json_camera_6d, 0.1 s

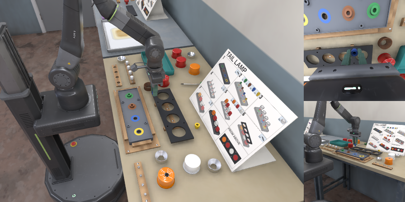R 11 -44 1028, 0 73 69, -25 -67 70, 21. Base. Camera 760, 0 -73 -69
{"arm": {"position": [0.011, -0.044, 1.028], "rotation": [-0.969, 0.170, -0.179, -0.247, -0.667, 0.703], "gripper": 0.021}, "base": [0.000, 0.000, 0.000]}

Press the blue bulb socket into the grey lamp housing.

{"arm": {"position": [-0.022, -0.014, 0.997], "rotation": [-0.969, 0.167, -0.182, -0.247, -0.664, 0.706], "gripper": 0.000}, "base": [0.000, 0.000, 0.000]}
